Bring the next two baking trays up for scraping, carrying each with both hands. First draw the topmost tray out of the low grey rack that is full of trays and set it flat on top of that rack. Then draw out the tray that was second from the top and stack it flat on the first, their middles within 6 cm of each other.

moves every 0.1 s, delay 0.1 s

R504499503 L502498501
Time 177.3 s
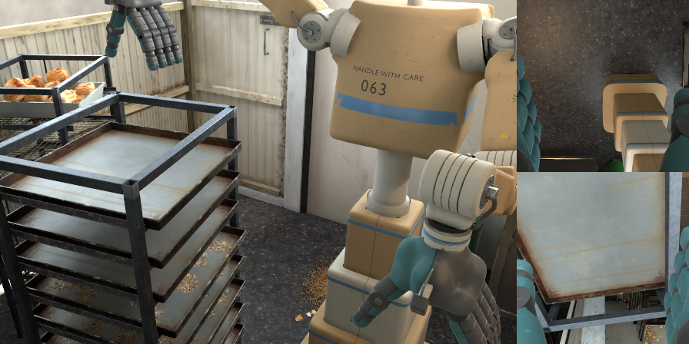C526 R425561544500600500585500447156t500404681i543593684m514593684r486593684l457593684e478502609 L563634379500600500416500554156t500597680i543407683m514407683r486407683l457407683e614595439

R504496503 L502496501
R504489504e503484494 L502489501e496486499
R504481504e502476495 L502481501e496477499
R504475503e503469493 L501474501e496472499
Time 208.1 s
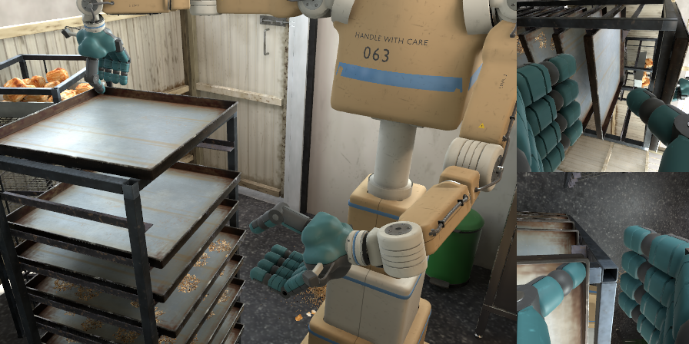C526 R378599613495596528529475592040t500466680i543532684m514532684r486532684l457532684e464535615 L505633438418531547473405515053t500541680i543462683m514462683r486462683l457462683e614602468

R512484492503506502500t500496500 L509518508
R520468480502505497500t500496500 L512526510499499499500
R527463468498503493500 L514530511
R534469459493500490500 L514531511
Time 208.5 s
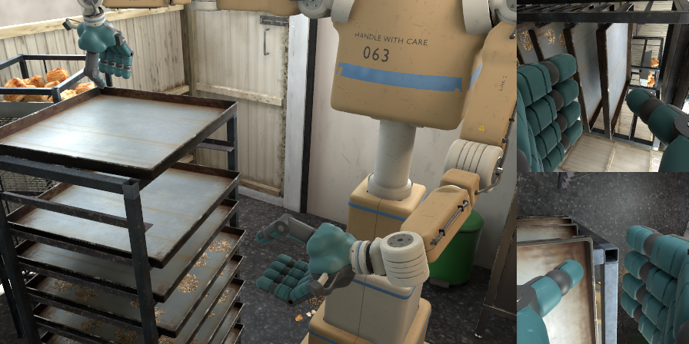C526 R383590607498595532535471589046t500463680i543535684m514535684r486535684l457535684e464532615 L509643441418532546472405516053t500541680i543462683m514462683r486462683l457462683e616605472

R539479453490498490500t500499500 L514531511500500499500
R543489447490497492500 L514531512
R545495446490497493500 L512525511499499499500
R547496445489497493500 L509517508
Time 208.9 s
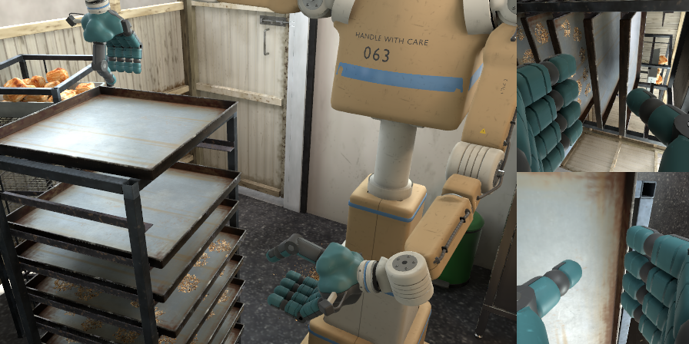C526 R399584584509598520529478593047t500462680i543535684m514535684r486535684l457535684e465526615 L514657446418533546471406516053t500541680i543462683m514462683r486462683l457462683e619608475

R548496445489497493500 L506510505
R548496445488497494500 L504507503
R549496446487497494500 L503503501
R550496447487497494500
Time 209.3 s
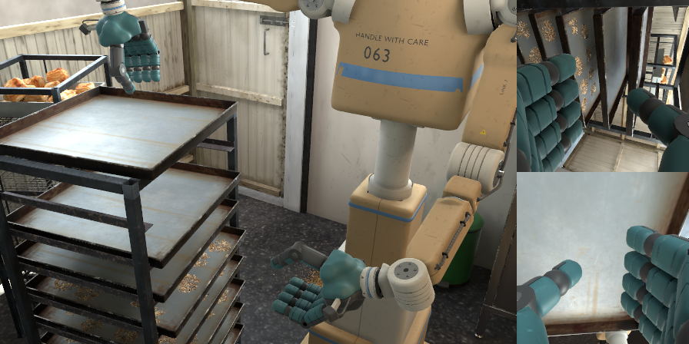C526 R419583559516598506524490597047t500462680i543535684m514535684r486535684l457535684e465522616 L516663448418533546471406516053t500541680i543462683m514462683r486462683l457462683e620609477

R550496449487497494500 L502498501
R552496448485497494500
R552495450485498494500
R553495451484499494500
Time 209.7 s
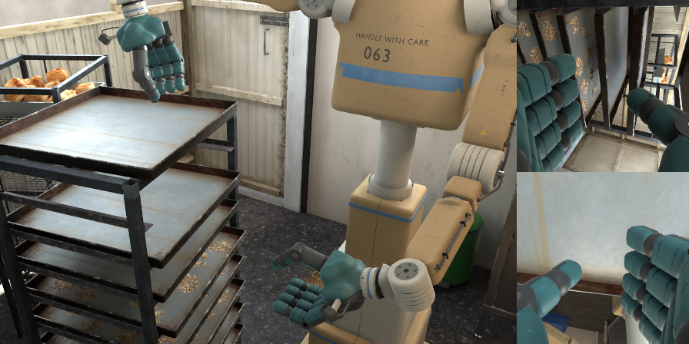C526 R440582536524597489519506598047t500462680i543535684m514535684r486535684l457535684e465522616 L516663448418534546471406516053t500541680i543462683m514462683r486462683l457462683e620609477

R554496451483499495500
R555498452483499495500
R556500454481499494500
R557502454480499493500
